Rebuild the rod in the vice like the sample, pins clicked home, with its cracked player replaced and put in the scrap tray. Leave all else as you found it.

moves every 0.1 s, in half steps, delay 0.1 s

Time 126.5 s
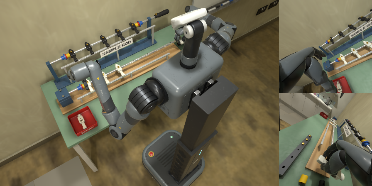C558 R564819556499600495409497458013t516531623i525563625m506559625r487542557e614742494 L410757424500600499564499423096t517513622i529394623m506393625r482393621e464776363

R523534505500478498500
R502518498500488498500
R498508496
hold
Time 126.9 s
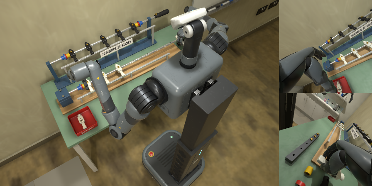C558 R568825557500600494416497445013t516531623i525563625m506559625r487542557e604744497 L410757424500600499564499423096t517513622i529394623m506393625r482393621e464776363

hold
hold
hold
R487498492502498500500
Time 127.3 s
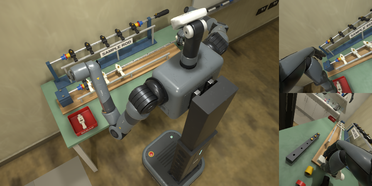C558 R568825557501600495416498445013t516531623i525563625m506559625r487542557e604744498 L410757424500600499564499423096t517513622i529394623m506393625r482393621e464776363

R478496485
R484496488502498500500
hold
hold
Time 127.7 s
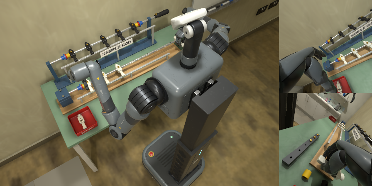C558 R565825555501600496417499444013t516531623i525563625m506559625r487542557e606745496 L410757424500600499564499423096t517513622i529394623m506393625r482393621e464776363

hold
hold
R500500498
R496500497
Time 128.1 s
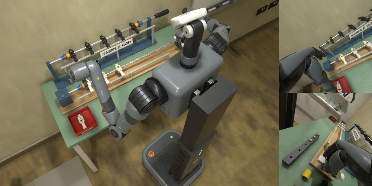C558 R565825555501600496417498444013t516531623i525563625m506559625r487542557e606745496 L410757424500600499564499423096t517513622i529394623m506393625r482393621e464776363

R491500495
R489500493t506530487i499482493r500501499
R491500493
R491498493
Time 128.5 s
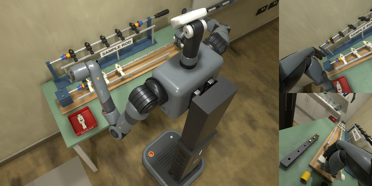C558 R563825554501600496417499444013t517531623i525563625m506558624r486543557e607745496 L410757424500600499564499423096t517513622i529394623m506393625r482393621e464776363

R489498493
R489500493
hold
R498500498
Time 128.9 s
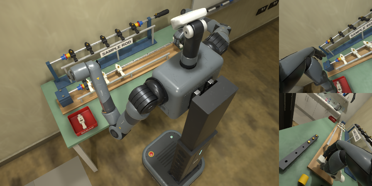C558 R561825553501600496417499444013t518531623i525563625m506558624r486543556e608745495 L410757424500600499564499423096t517513622i529394623m506393625r482393621e464776363

Rt503531487m500486493
hold
hold
R485500490
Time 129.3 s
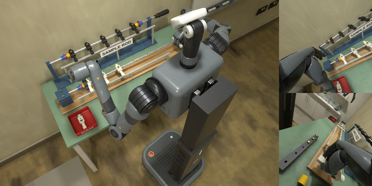C558 R561825553501600496417499444013t518531623i525563625m506558624r486543556e608745495 L410757424500600499564499423096t517513622i529394623m506393625r482393621e464776363

R465500478
R443500465e509502495
R421498452i499485494m500488493
R397498439t504539485i499490496
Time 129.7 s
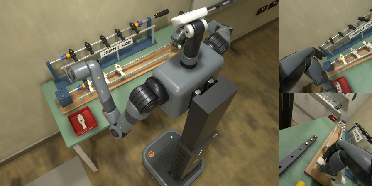C558 R556825550503600497417501445014t516520625i524553621m506549620r486543556e609745494 L411757425500600499563499422096t517513622i529394623m506393625r482393621e464776363

R376498429i500497499m500499499 L489504489
R355496420i500500501m500500501 L480508482502498498500
R494494497502500498500 L477512491502500498500 B500500500
R530496516t505562484i500498500m500498500 L470514490
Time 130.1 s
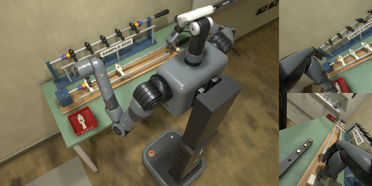C558 R541825540500600495417498445000t517534623i524547619m506545618r486543556e610747493 L414755427499600499563500422096t517513622i529394623m506393625r482393621e464776364

R535492518t504523490i499494498m500496499 L481510492
R508500499i499492497m500495498
Ri499491497m500494498
Rt504523488i499490496m500493497 L516492512
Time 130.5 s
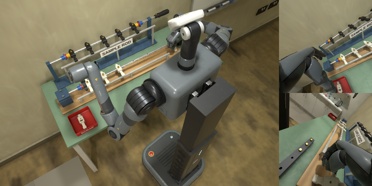C558 R549824545506600499416504446000t517543621i524552622m506547620r486543556e611746493 L410757424500600500563500422096t517513622i529394623m506393625r482393621e464776364

Rt500498503i500504503m500505505r500497511
Rt500499503i500502503m500505505
R489494493t500501502i500501502
R494498499t500506498i500498499m500499500r500500502 L499500494
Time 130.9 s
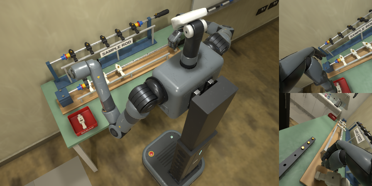C558 R551824546505600499416504446000t517541624i524554625m506550624r487540566e612746493 L410757426500600499563500422096t517513622i529394623m506393625r482393621e463776364

R504502501500500502500t501508497i500497498m500498499
R508502501507500507500t500498499i500505500m500506500
R507500495514498512500t500486501i501511501m500515501
R507498491520498516500t500481501i501514501m500519501
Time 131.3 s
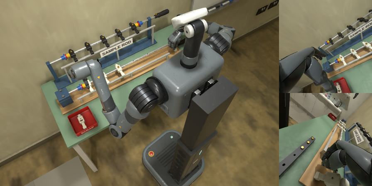C558 R551825546502600502416503446000t517541623i524556624m506553624r487540566e613746492 L411757426500600499563500422096t517513622i529394623m506393625r482393621e464776364

R509498489525498519500t500483500i501514500m500516500
R511500491529498520500m500509500
R513504494529498520500
R512506496527500521500
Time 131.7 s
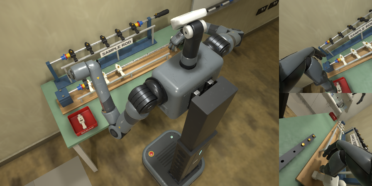C558 R552824544488597521416502445031t517523623i526571625m506571624r487540566e623746485 L411757426500600499563500422096t517513622i529394623m506393625r482393621e464776364

R510508497529500518500e537500461
R508510497529500518500e531504462
R508512499531500518500e525512458
R508514501531500518500e518520455
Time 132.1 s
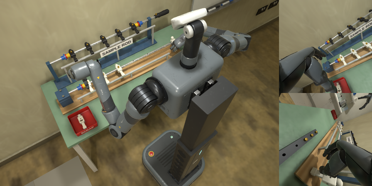C558 R554826545475588541416501445033t517522623i526572625m506571625r487540566e631746476 L411757426500600499563500422096t517513622i529394623m506393625r482393621e464776364

R508516501531500518500
R508518503531500518500
R508518503528500517500
R506516503528500517500
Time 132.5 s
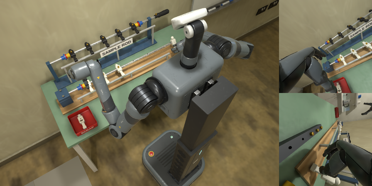C558 R555829546464572559416503446033t517522623i526572625m506571625r487540566e634752467 L411757426500600499563500422096t517513622i529394623m506393625r482393621e464776364

R504514503526500515500
R504512501520500512500
R502506500513500508500
R502504500
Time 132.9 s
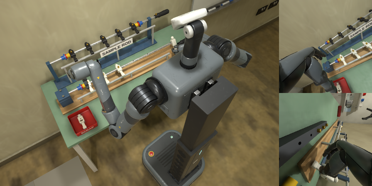C558 R556831547458558570416503446033t517522623i526572625m506571625r487540566e632759458 L411757426500600499563500422096t517513622i529394623m506393625r482393621e464776364

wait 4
L500500500
hold
R498500500
hold
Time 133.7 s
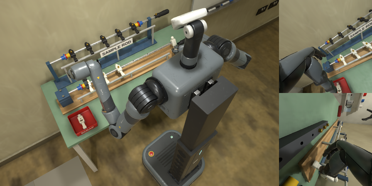C558 R556831547457556571416503446033t517522623i526572625m506571625r487540566e631761457 L411757426500600499563500422096t517513622i529394623m506393625r482393621e464776364

hold
hold
R496510515502500500500
R492520529
R486524534
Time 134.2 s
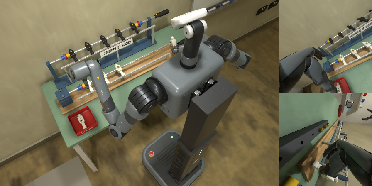C558 R556832548457556571416504446033t517522623i526572625m506571625r487540566e630761457 L411757426500600499563500422096t517513622i529394623m506393625r482393621e464776364

R486522530t500502500i500497500m500497500
R490514517t500504500i500495500m500495500
R497504506t500504500m500495500
R500500500t500504500i500495500m500495500
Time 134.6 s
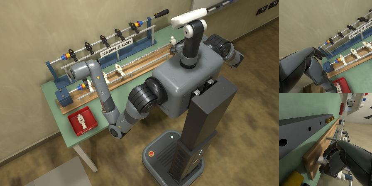C558 R553836555457556571416504446029t517524623i526569625m506569625r487540566e623765462 L411757426500600499563500422096t517513622i529394623m506393625r482393621e464776364

Rt500503500i500495500m500495500
Rt500503500i500495500m500495500
Rt500503500i500495500m500495500
Rt500499500i500499500m500495500
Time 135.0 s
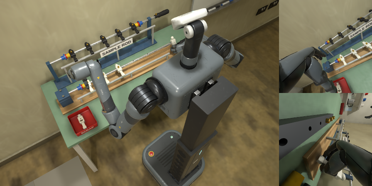C558 R553836555457556571416504447019t517528623i525564625m506563625r487540566e623765462 L411757426500600499563500422096t517513622i529394623m506393625r482393621e464776364

Rm500495500
Rm500494500
Rt500507499i500496499m500498499
Rt501520495i499490497m500493496r500501498
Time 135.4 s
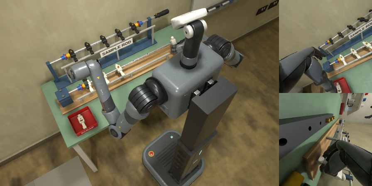C558 R553836554457556571416504447018t517526624i525563625m506558625r487540566e623765462 L411757426500600499563500422096t517513622i529394623m506393625r482393621e464776364

Rt503531489i499485495m500489493r500500497
Rt504532487i499484494m500486492r500500497
R500500500i499483494m500485492r500500497
Rr500500497
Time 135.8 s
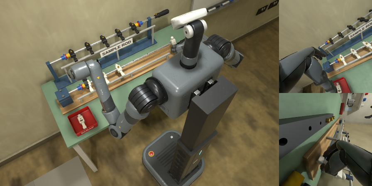C558 R553836555457556571416504447013t516530623i525561624m506558625r487540564e623765462 L411757426500600499563500422096t517513622i529394623m506393625r482393621e464776364

Rr500500497
Rr500500497
R502496498493500495500
R501492496485500490500r500501497e517474522
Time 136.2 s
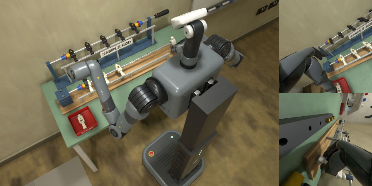C558 R553836555457556571416504447013t517530623i525561625m506558625r487540560e623765463 L411757426500600499563500422096t517513622i529394623m506393625r482393621e464776364

R503490496478500487500e518464534
R503486494472500483500
R503484494469500482500r500501499
R503482494467500482500
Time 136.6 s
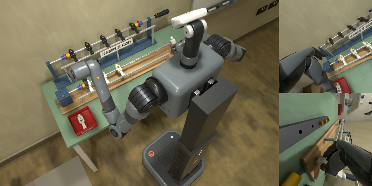C558 R554835553463570561416503446013t517530623i525561625m506558625r487541557e627758469 L411757426500600499563500422096t517513622i529394623m506393625r482393621e464776364

R501482494467500482500
R501482496469500480500
R502482498469500480500
R500482500467500482500
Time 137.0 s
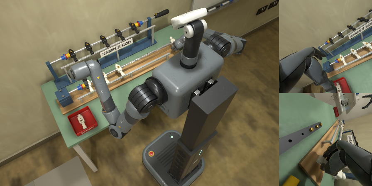C558 R555832551475587542416502445013t517530623i525561625m506558625r487542557e626751477 L411757426500600499563500422096t517513622i529394623m506393625r482393621e464776364

R498482500467500482500
R498482500467500480500
R498482500469500480500
R498482502469500482500
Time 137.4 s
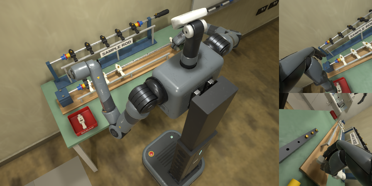C558 R555829550488597520417501445013t517530623i525561625m506558625r487542557e620748486 L411757426500600499563500422096t517513622i529394623m506393625r482393621e464776364

R496482502469500482500
R496484502471500482500
R496486502476500485500
R496490502483500490500
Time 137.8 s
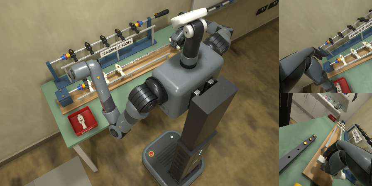C558 R555825550501600497417500445013t517530623i525561625m506558625r487542557e609747494 L411757426500600499563500422096t517513622i529394623m506393625r482393621e464776364

R498494500
hold
hold
hold
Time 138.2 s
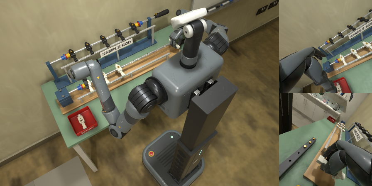C558 R555824550506599489416499445013t517530623i525561625m506558625r487542557e604746496 L411757426500600499563500422096t517513622i529394623m506393625r482393621e464776364

R500500500500500498500
hold
hold
hold
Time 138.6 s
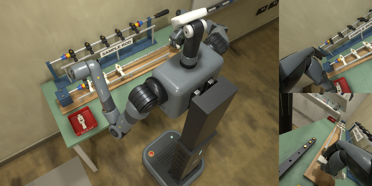C558 R555824550506599489416499445013t516530623i525561625m506558625r487542557e603746496 L411757426500600499563500422096t517513622i529394623m506393625r482393621e464776364

R496498497
R491498495502498500500
R491498493
R489500493
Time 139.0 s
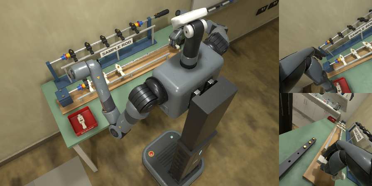C558 R554824549507599489417500444013t517530623i525561625m506558625r487542557e603746496 L411757426500600499563500422096t517513622i529394623m506393625r482393621e464776364

R489500493
R489498493500498502500
R491498493
R489498493
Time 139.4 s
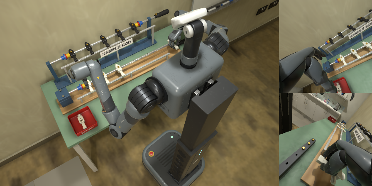C558 R552824548506599490417499444013t517530623i525561625m506558625r487542557e604747496 L411757426500600499563500422096t517513622i529394623m506393625r482393621e464776364

R489500493t505530488i499482493r500501500
R489500493
R489498493e502496504
R491498493
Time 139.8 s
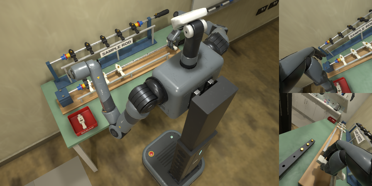C558 R550824547506599490417499444013t517530623i525561625m506558625r486543557e604747496 L411757426500600499563500422096t517513622i529394623m506393625r482393621e464776364

hold
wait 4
R502498500
hold
hold
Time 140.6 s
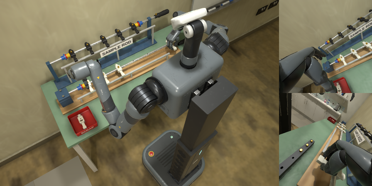C558 R549824546506599489417499444013t517530623i525561625m506558625r486543557e604747496 L411757426500600499563500422096t517513622i529394623m506393625r482393621e464776364

R482500486
R460500473
R443498463
R436498460
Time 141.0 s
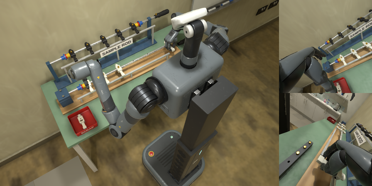C558 R544824543506599490417499444013t517530623i525561625m506557625r486543557e604747495 L411757426500600499563500422096t517513622i529394623m506393625r482393621e464776364

R434498458
R434498456
R434498456
R434498458
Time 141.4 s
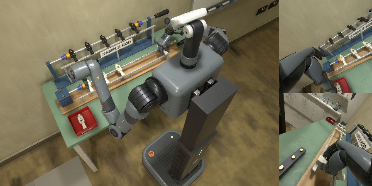C558 R530824535506599490417499444013t517530623i525561625m506557625r486543557e602750494 L411757426500600499563500422096t517513622i529394623m506393625r482393621e464776364

R434498456e478508503
R434498456
R434498456
R434498456
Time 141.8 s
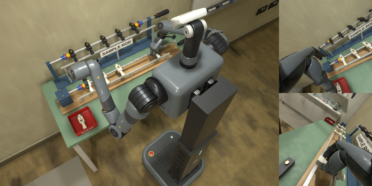C558 R516824527506599490417499444013t517530623i525561625m506557625r486543557e598752494 L411757426500600499563500422096t517513622i529394623m506393625r482393621e464776364

R436498456
R436498456
R434498456
R436498456
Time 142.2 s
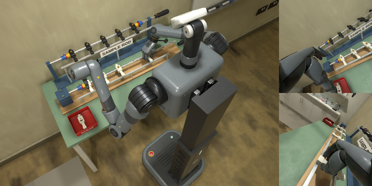C558 R502824518506599490417499444013t517530623i525561625m506557625r486543557e591755494 L411757426500600499563500422096t517513622i529394623m506393625r482393621e464776364

R443496461
R455496467
R473498477
hold
